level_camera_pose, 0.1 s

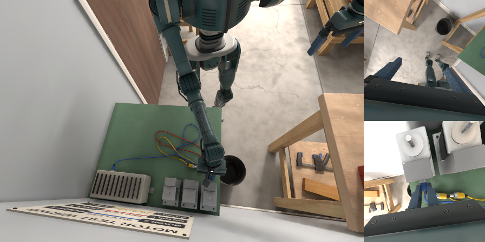R 46 790 65, -3 95 -32, -99 1 10, 14. L 453 468 454, 0 100 0, -97 0 -22, 110. Base. Camera 838, -9 91 39, 99 10 0
R512697266497595468401501510014 L613617364500600500403500478110 B500500500

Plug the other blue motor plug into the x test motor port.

R512697267497595469401501510000
